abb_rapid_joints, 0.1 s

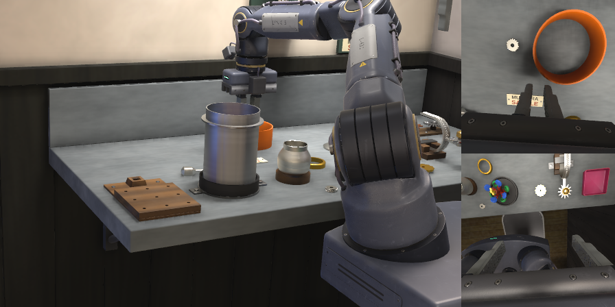R joints -31 -6 -2 96 -18 99 28, 306 -189 327, 0 0 -100, 0 -100 0, 110. L joints -38 77 -77 55 52 82 -13, 622 103 66, 0 0 -100, -1 -100 0, 18. Torso joints 501. Base. Camera -792 911 499, 84 -46 -29, -46 -88 6
T_ROB_R: MoveAbsJ [-30.7,-5.6,-1.5,96.3,-17.8,99.0,27.9], vmax, fine, tool0;
T_ROB_R: g_MoveTo 110.0;
T_ROB_L: MoveAbsJ [-38.3,77.2,-76.9,54.8,52.3,82.2,-13.0], vmax, fine, tool0;
T_ROB_L: g_MoveTo 17.8;
Set_torso [501.5];
Set_base [0.0,0.0,0.0];

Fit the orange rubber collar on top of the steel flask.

T_ROB_L: MoveAbsJ [-36.8,77.3,-76.8,51.7,52.0,83.5,-11.9], vmax, fine, tool0;
